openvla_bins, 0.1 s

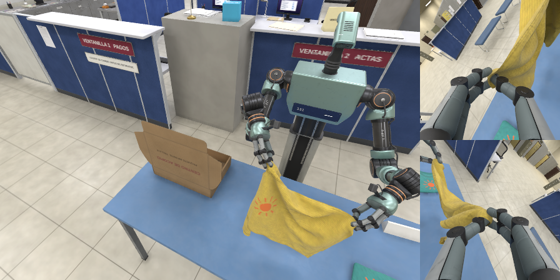R 200 80 748, 17 94 -30, -70 -10 -71, 0, tips 0 -6 146, 12 2 147, -12 1 146. L 495 286 732, -78 62 -1, -9 -10 99, 0, tips 0 8 146, 12 -4 148, -12 -1 146. Base. Camera 1122, -2 -74 -67

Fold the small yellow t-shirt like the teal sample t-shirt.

126 129 133 128 123 130 0 128 128 128 128 128 128 128 128 128 130 122 123 125 133 126 0 128 128 128 128 128 128 128 128 128 128 128 128
